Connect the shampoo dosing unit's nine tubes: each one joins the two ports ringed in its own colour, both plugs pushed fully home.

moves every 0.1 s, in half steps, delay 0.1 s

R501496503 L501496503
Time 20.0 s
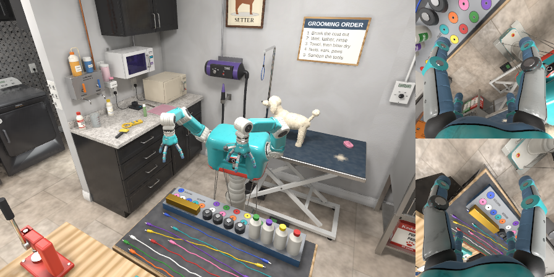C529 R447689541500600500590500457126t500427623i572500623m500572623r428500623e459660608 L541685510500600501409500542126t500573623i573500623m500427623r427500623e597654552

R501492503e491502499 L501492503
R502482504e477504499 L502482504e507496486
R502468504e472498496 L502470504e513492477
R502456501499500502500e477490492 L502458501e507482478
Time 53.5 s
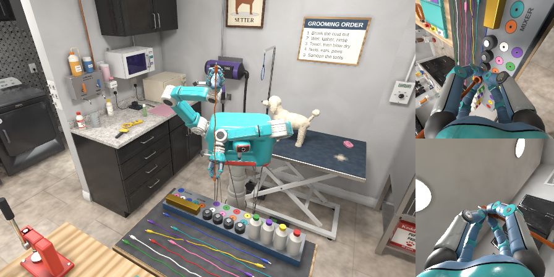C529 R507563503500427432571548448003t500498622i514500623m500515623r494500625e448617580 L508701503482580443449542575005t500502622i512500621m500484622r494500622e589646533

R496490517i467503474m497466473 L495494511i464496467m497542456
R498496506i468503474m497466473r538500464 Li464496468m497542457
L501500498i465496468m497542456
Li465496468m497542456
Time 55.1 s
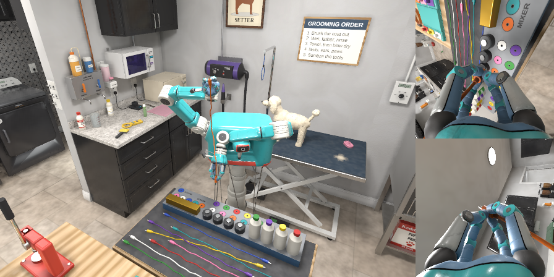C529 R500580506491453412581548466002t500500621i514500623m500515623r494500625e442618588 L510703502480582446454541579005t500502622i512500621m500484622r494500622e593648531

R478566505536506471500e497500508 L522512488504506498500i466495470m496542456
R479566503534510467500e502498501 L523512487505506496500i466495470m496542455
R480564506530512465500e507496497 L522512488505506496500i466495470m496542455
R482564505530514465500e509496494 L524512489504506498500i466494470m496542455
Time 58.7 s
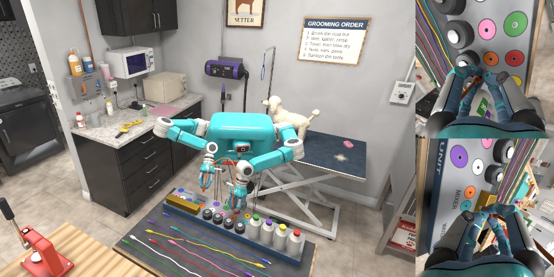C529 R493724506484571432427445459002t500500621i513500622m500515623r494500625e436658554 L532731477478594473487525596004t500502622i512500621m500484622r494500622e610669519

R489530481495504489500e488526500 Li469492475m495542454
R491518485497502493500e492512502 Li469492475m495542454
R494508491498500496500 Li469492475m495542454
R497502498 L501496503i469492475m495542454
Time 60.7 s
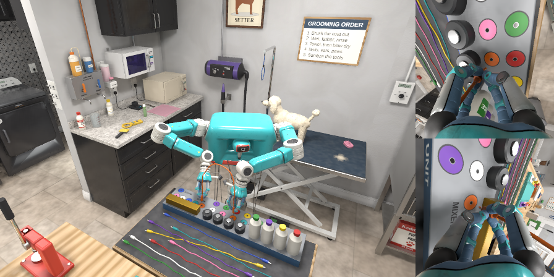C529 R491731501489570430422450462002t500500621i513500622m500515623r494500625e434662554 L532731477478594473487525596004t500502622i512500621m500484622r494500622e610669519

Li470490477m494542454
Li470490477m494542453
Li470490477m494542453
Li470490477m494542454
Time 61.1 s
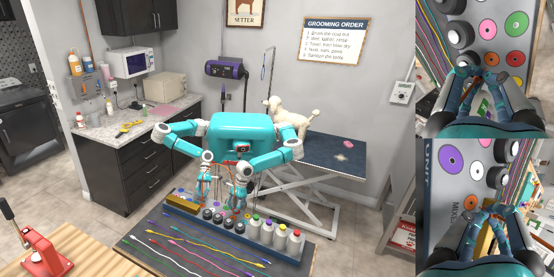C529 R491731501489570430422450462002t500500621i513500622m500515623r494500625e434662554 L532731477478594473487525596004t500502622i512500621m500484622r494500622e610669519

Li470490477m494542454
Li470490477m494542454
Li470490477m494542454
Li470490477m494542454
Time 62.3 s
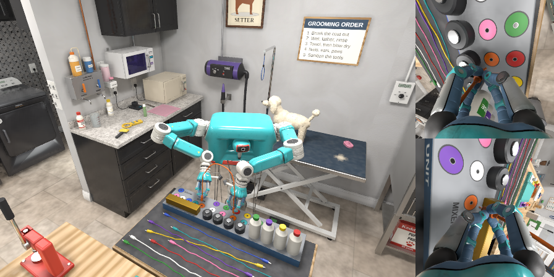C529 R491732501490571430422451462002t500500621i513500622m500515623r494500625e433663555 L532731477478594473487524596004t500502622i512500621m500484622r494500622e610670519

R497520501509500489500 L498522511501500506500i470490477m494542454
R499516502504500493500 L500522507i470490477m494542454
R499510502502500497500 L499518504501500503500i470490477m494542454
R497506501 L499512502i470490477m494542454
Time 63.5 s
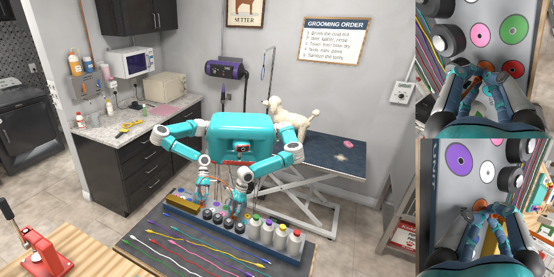C529 R490738501495576435419459459002t500501621i513500622m500515623r494500625e431666555 L532739478474593474487523596004t500502622i512500621m500484622r494500622e611674518

Li470490477m494542454
Li470490477m494542454
Li470490477m494542454
Li470490477m494542454
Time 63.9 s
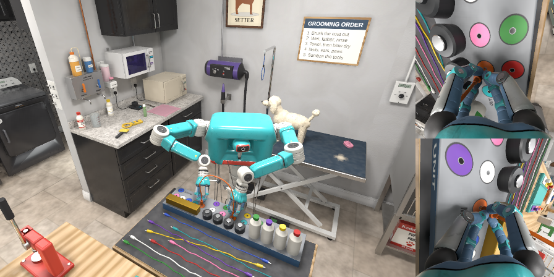C529 R490738501495576435419459459002t500501621i513500622m500515623r494500625e431666555 L532739478474593474487523596004t500502622i512500621m500484622r494500622e611674518

Li470490477m494542454
Li470490477m494542454
Li470490477m494542454
Li470490476m494542454
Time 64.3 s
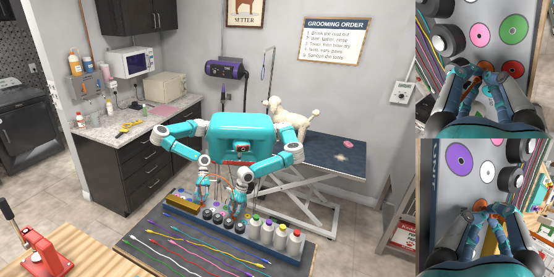C529 R490738501495576435419459459002t500501621i513500622m500515623r494500625e431666555 L532739478474593474486523596004t500502622i512500621m500484622r494500622e611674518

Li470490476m494542454
Li470490476m494542454
Li470490476m494542454
Li470490476m494542454
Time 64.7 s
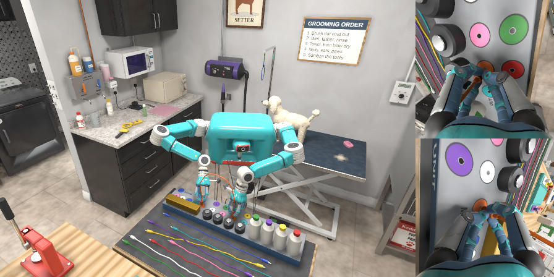C529 R490738501495576435419459459002t500501621i513500622m500515623r494500625e431666555 L532739478474593474486523596004t500502622i512500621m500484622r494500622e611674518

L500508500i470490476m494542454
L500512500i470490476m494542454
L502516501i470490476m494542454
L503516499i470490477m494542454
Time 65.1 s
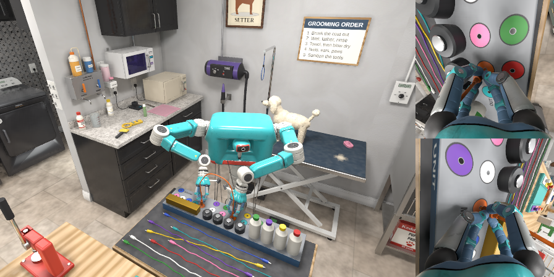C529 R490738501495576435419459459002t500501621i513500622m500515623r494500625e431666555 L531740478474593474486523596004t500502622i512500621m500484622r494500622e611675518

L501512498i470490476m494542454
Li470490476m494542454
Li470490477m494542455
Li470490477m494542455
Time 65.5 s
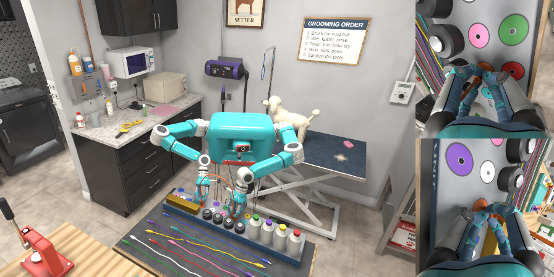C529 R490738501495576435419459459002t500501621i513500622m500515623r494500625e431666555 L531741478474593474486523596004t500502622i512500621m500484622r494500622e611675518

R500504500 L502510501i470490477m494542455
R502508501 L502506501i470490477m494542455
R501512503 L502504501i470490477m494542455
R501514503 L502506501i470490476m494542454
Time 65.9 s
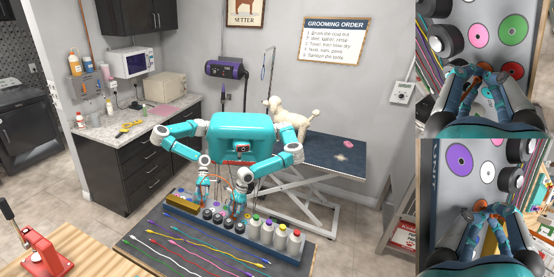C529 R491739501495575434419459459001t500501621i513500622m500516623r494500625e431667555 L532741479474593474486523596004t500502622i512500621m500484622r494500622e611675518

L502508501i470490476m494542454
R501502503 L502504501i470490476m494542454
R500500500 L500500500i470490476m494542454
R500498500 Li470490476m494542454
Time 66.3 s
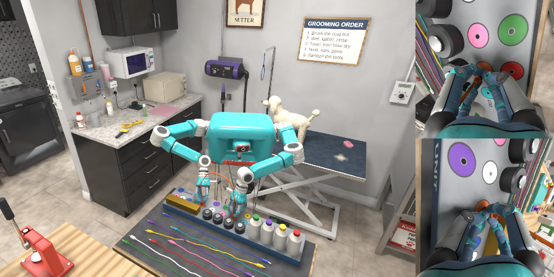C529 R491740501495575435419459459001t500501621i513500622m500516623r494500625e431667555 L532741479474593474486523596004t500502622i512500621m500484622r494500622e611675518

Li470490476m494542454
Li470490476m494542454
Li470490476m494542454
Rt500521482i467500472m500464471r540500462 Li470490476m494542454
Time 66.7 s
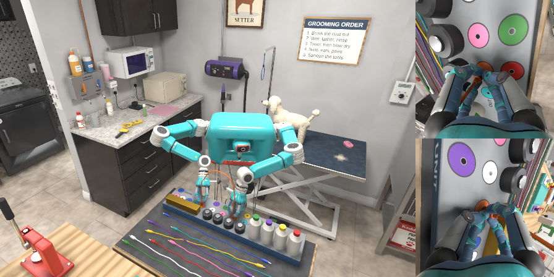C529 R491740501495576435419459459001t500501621i513500622m500515623r494500625e431667555 L532740479474593474486523596004t500502622i512500621m500484622r494500622e611675518

R502500501t500527473i461500460m500458459r545500447 L502506501i470490476m494542454
Ri460500458m500458457r545500445 L502510501i470490476m494542454
Rt500527472 L502518501i470490476m494542454
R502502501 L502528501i470490477m494542455
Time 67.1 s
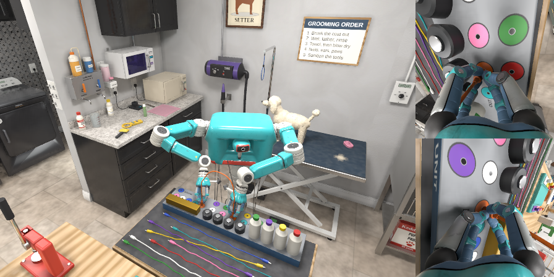C529 R491740501495576435419459459001t500501621i513500622m500516623r494500625e431667555 L532741479474593474486524596004t500502622i512500621m500484622r494500622e611675518

R502504501 L502530501502500497500i470490477m494542455
L502530501504500493500i462500462m500541461
R500506500 L503530499505500496500
L506528499505500503500
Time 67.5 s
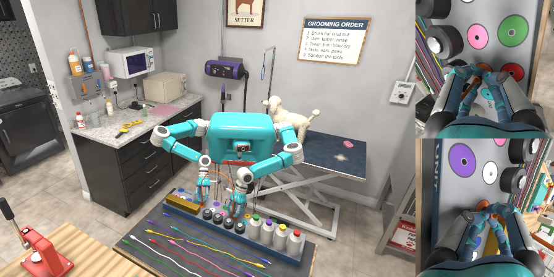C529 R491740501494575434419458459001t500501620i513500622m500516623r494500625e431668554 L531741479475593473487524596004t500501621i512500621m500483621r494500622e611676518

R500508500 L506528499502500504500i463500463
R500510500 L503528502498500496500
R500516500e506504494 L503522502
R499524502t500527473 L502508501505500496500
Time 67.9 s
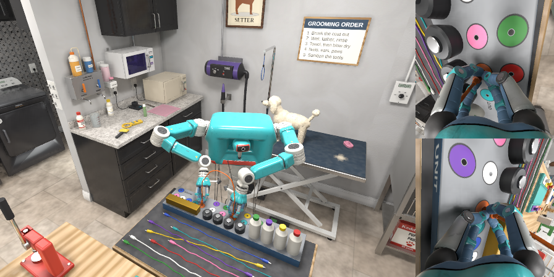C529 R491740501495575434419458460001t500501620i513500622m500516623r494500625e432668554 L531742479473592471486526596004t500500621i511500621m500483622r494500622e612676518

R499526502503500499500m500457457 L503502499
R496524502499502497500t500519481i466500463m500455456r542500448 L503500499
R504506498501500496500t500508492i469500467m500459458r538500451 L502498501
R503504495507498500500t500504497m500459459r538500452 L502498501501498498500i463500462
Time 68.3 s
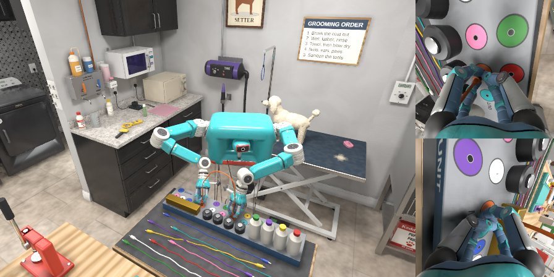C529 R490743502495575434418459461000t500520604i506500618m500514621r501500621e431670554 L531742479474593474487524596004t500501621i511500621m500483622r494500622e612676518

R506504494507498504500t500502500m500460460
R507504497498500506500m500460461
R507502497
Rt500502500i469500468m500460462r536500453
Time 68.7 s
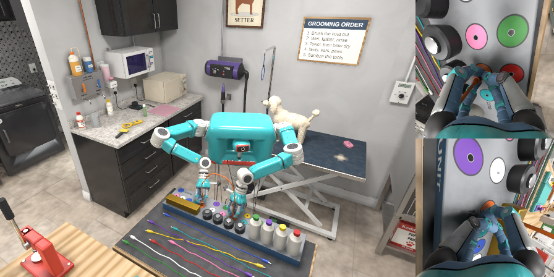C529 R490743502492575435419457460000t500519605i506500618m500513621r501500621e433669553 L531742479474593474486523596004t500501621i511500621m500483622r494500622e611676518

Rt500498504i475500477m500465471r532500464
R502498501500500500500t500494507i481500484m500471480r526500474
Rt500490511i489500492m500479488r518500484
Rt500486513i496500497m500486494r509500492
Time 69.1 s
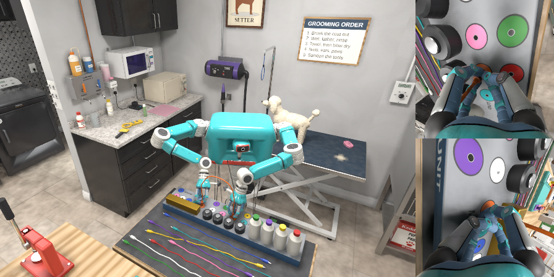C529 R490743502492576435419457460000t500518605i507500618m500513621r501500621e433669553 L531742479474593474486523596004t500501621i511500621m500483622r494500622e611676518

Rt500482516i505500503m500495500r499500499
Ri506500503m500495499r499500501
R500496500t500486511i506500503m500495498r497500500
R500494500504500501500t500483510i508500503m500498498r491500502
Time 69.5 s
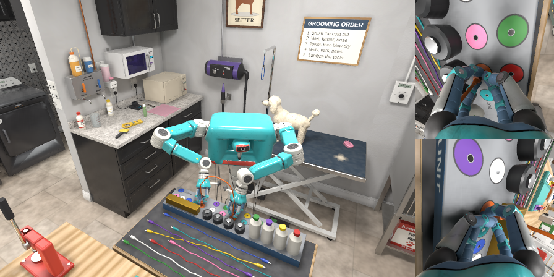C529 R490743501492575435419457460000t500511613i510500619m500515625r499500621e433669553 L531742479474593474486523596004t500501621i511500621m500483622r494500622e611676518

R498492499507500500500t500476509i512500503m500503498r481500502
R499490497507500500500t500473508i513500503m500505499r478500502
R499490497506500502500t500475509i510500503m500506500r481500502
R498490499509498501500t500484504i504500501m500506500r485500502
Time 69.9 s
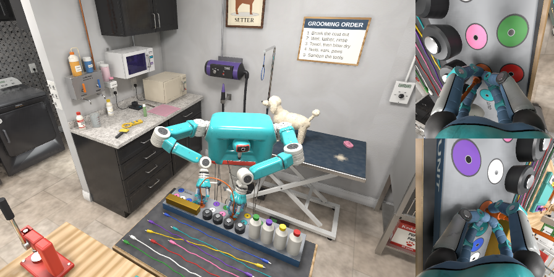C529 R490742501492579439419459458015t500490620i521500622m500518623r487500621e433667553 L531742479474593474486523596004t500501621i511500621m500483622r494500622e611676518

R497488501510498499500t500493502m500502501r488500503
R498486499512500500500i499500500m500501500r491500502
R499482497513500502500m500499500
R502480497514498500500i499500500r501500500
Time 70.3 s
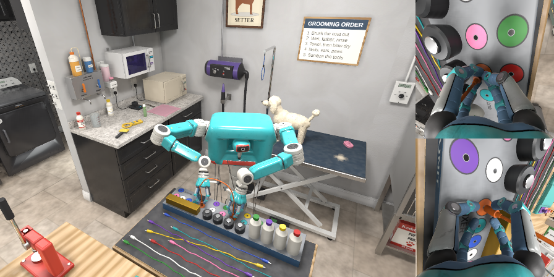C529 R490739501492583445419462454029t500479623i523500623m500521624r474500624e433663554 L531742479474593474486523596004t500501621i511500621m500483622r494500622e611676518

R499478497516498501500i499500500r504500500
R501480498516498501500
R501484498512500500500r504500500e507482500
R501490498506500499500
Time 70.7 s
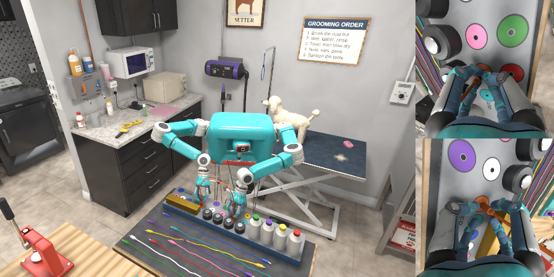C529 R490736500493589455420468449028t500479623i522500623m500521623r477500624e435659554 L531742479474593474486523596004t500501621i511500621m500483622r494500622e611676518

Ri499500501
R501496503500500500500
Ri499500500
Rt500501501i498500500m500498500r503500500
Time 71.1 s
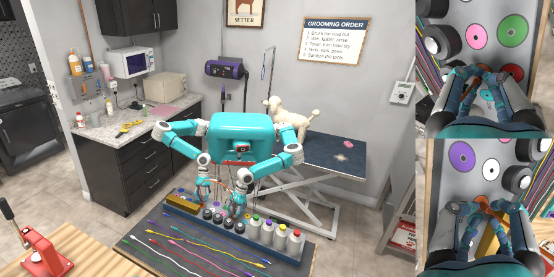C529 R490735500493590457420469449028t500479623i521500624m500521623r479500624e435659554 L531742479474593474486523596004t500501621i511500621m500483622r494500622e611676518

R501498498t500504501i494500500m500495500r506500500
R501498496t500505500m500495500
R502498494t500506500i494500500m500494500r506500500
R502496497t500506500i494500500m500494500r506500500
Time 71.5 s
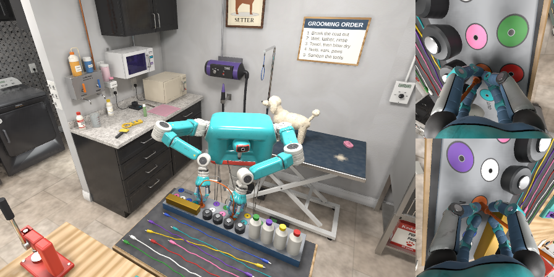C529 R490735499493590457420469449019t500484623i516500624m500516623r484500624e435659554 L531742479474593474486523596004t500501621i511500621m500483622r494500622e611676518

R503496499t500505500i494500500m500494500r506500500
Rt500506499i494500499m500494499r507500499
Rt500506499i493500499m500498499r507500499
Rt500505500i498500499m500499499r506500499
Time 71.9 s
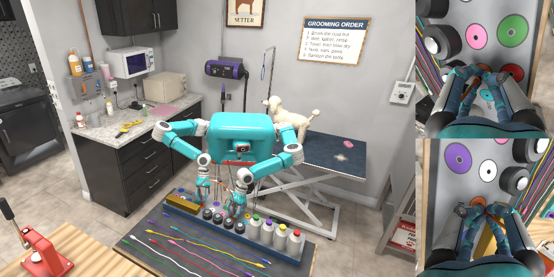C529 R490735499493590457420469449008t500491623i512500624m500512624r491500623e435659554 L531742479474593474486523596004t500501621i511500621m500483622r494500622e611676518

Rt500504500i499500499r506500500
Rt500505500r501500499
Rt500506499
Rt500506499
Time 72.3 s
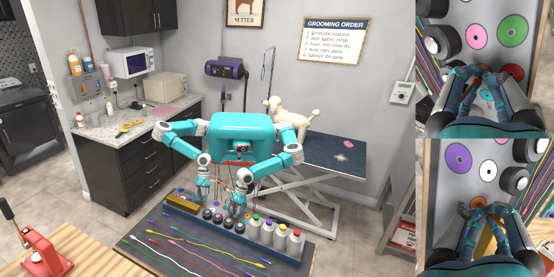C529 R490735499493590457420469449006t500494624i512500624m500513624r492500624e435659554 L531742479474593474486523596004t500501621i511500621m500483622r494500622e611676518

Rt500507499
Rt500507496i491500496m500491496r510500496
Rt500514491i481500490m500481490r520500489
Rt500520485i473500482m500472482r528500480
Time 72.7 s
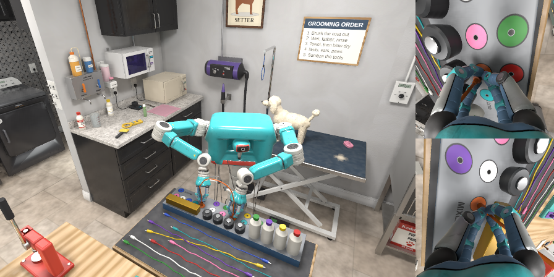C529 R490735499493590457420469449002t500496624i510500623m500512623r492500624e435659554 L531742479474593474486523596004t500501621i511500621m500483622r494500622e611676518

R500498500t500518487i476500484m500475484r526500482
Rt500513492i483500490m500481490r520500488
Rt500509495i490500495m500488494r513500493 L500498500
Rt500507496i492500496m500490495r511500494
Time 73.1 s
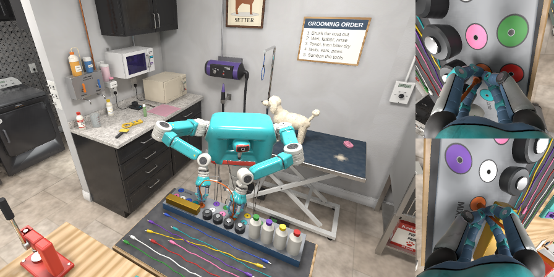C529 R490735499493590457420469449001t500497624i509500623m500511624r493500624e435659554 L531742479474593474486523596004t500501621i511500621m500483622r494500622e611676518

hold
hold
R499508504
R497516508
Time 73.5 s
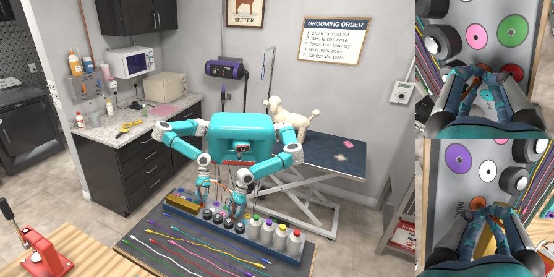C529 R490735499493590456420469449002t500496624i509500623m500512624r493500624e435659554 L531742479474593474486523596004t500501621i511500621m500483622r494500622e611676518

R497526508
R497536505t500508495i489500494m500488494r512500493
R495534504t500509495i488500493m500486493r514500492 Li463500461
R496526502t500509495i487500493m500484492r516500491
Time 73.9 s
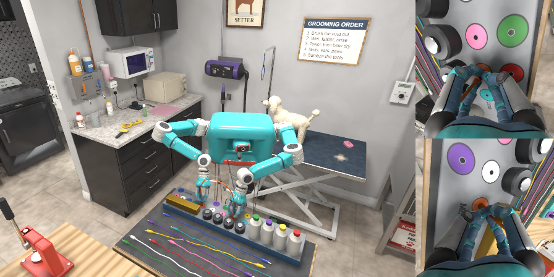C529 R491737500493589455420468449002t500498622i509500623m500513624r492500624e435661554 L531742479474593474486523596004t500501621i511500621m500483622r494500622e611676518

R496516499t500509495i486500492m500483491r517500490
R496510499t500510494i484500491m500481490r518500489
R496504499t500511493i483500490m500480489r519500488
R497500501i482500489m500479488r520500487
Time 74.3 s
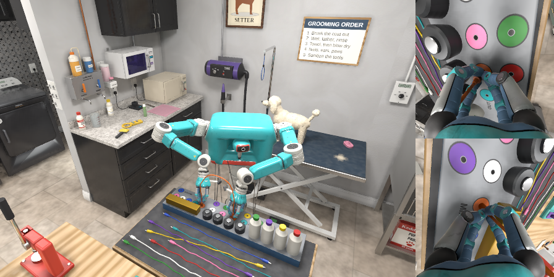C529 R490737500493590456420469449001t500498623i509500623m500513624r492500624e435661554 L531742479474593474486523596004t500501621i511500621m500483622r494500622e611676518

R497500501t500513492i481500488m500478487r522500486
Rt500514491i480500487m500477486r523500485
Rt500515490i479500486m500476485r524500484
Ri478500485m500475484r525500483
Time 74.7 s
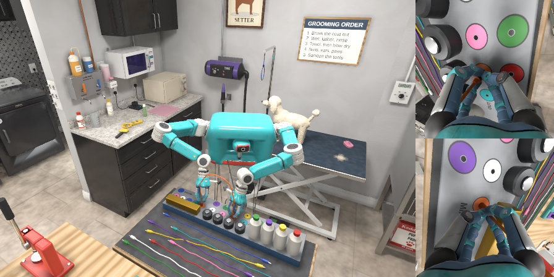C529 R490737500493590457420469449001t500498623i509500623m500512624r493500624e435661554 L531742479474593474486523596004t500501621i511500621m500483622r494500622e611676518

Rt500516489i477500484m500474483r526500482
Rt500517488i476500483m500473482r526500481
Rt500518487i475500482m500472481r527500479
Rt500519487i474500481m500471480r528500478
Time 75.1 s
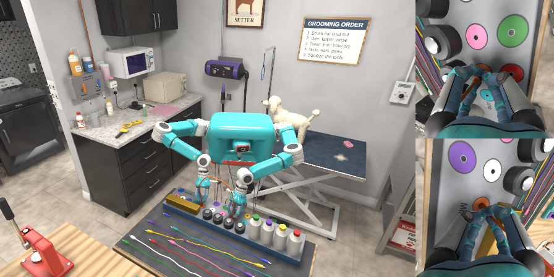C529 R490737500493590457420469449001t500498623i509500622m500512623r493500624e435661554 L531742479474593474486523596004t500501621i511500621m500483622r494500622e611676518

Rt500519486i473500480m500470479r529500477
Rt500520485i472500479m500470478r530500476
Rt500521485i471500478m500469477r531500475
Rt500521484i471500477m500468476r532500474
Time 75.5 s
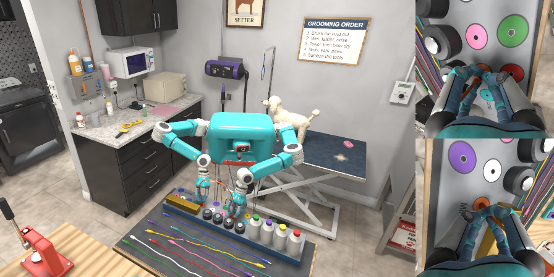C529 R490737500493590457420469449000t500498623i509500622m500512623r493500623e435661554 L531742479474593474486523596004t500501621i511500621m500483622r494500622e611676518

hold
hold
hold
R500498500t500519486i473500479m500471478r529500477 L502498501t500482486i475500482m500528483r527500478
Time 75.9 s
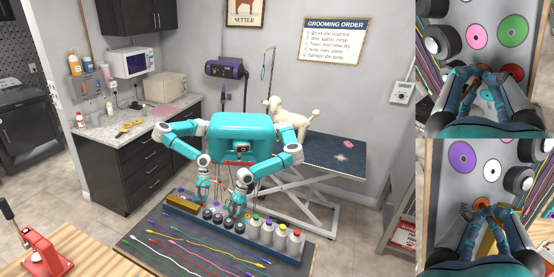C529 R490737500493590457420469449000t500498623i509500622m500512623r493500623e435661554 L531742479474593474486523596004t500501621i511500621m500483622r494500622e611676518

R502496501t500505494i487500490m500484489r514500489 L501498503t500498499i497500499m500504499r503500499
Rt500487500i505500499m500503498r493500498 Lt500501500i501500500m500499500r499500500
Rt500481501i514500501m500511500r484500500 L501498503t500502500i503500500m500498500r498500500
R503494502t500482502i515500501m500512500 Lt500503499i503500499m500498499r498500498
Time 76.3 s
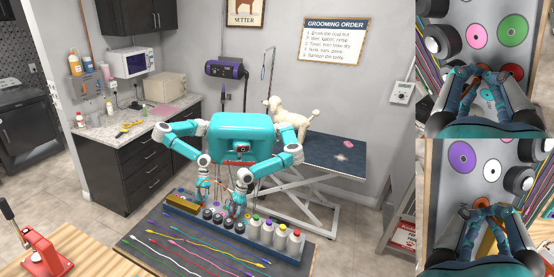C529 R490737500493590457420469449013t500489622i512500622m500515622r489500622e435661554 L532742479475593474486523596010t500503622i514500622m500480623r490500624e611675518

Ri513500501m500511500 Lt500510500i507500500m500494500r493500499
Rt500495500i505500500m500504500 L501498503t500521501i519500501m500484500r485500499
R499496504i501500500 L501496506t500522501i522500501m500482500r483500500
R502490516 L508488513t500516501i513500502m500489501
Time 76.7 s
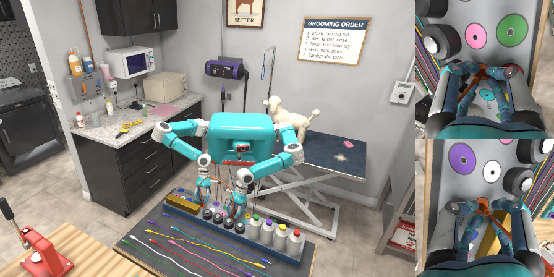C529 R491736500493590457420469449033t500478623i524500623m500524623r478500623e435660554 L532742479475593474486523596039t500521623i528500622m500468623r479500623e612675518

R503480528 L517478521i503500501m500498501
R507470548503498502500e495474516 L530466539499500502500i496500501m500504501
R513460561506496502500e498466518 L541456554497496501500i495500500m500507500
R521452566514490504500e505462515 L550446562494494501500
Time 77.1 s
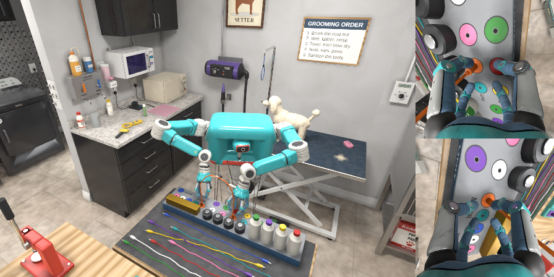C529 R492731509493591459421470447033t500477623i523500623m500523623r477500623e434655557 L538736487475593473485524596048t500528623i530500623m500467624r472500623e620669518

R527446561521484509500 L552436563493492503500
R531440537524482511500 L546422557493488503500m500502500
R532440509527480510500 L540414548493486503500
R532440495528480509500 L535408545491486503500
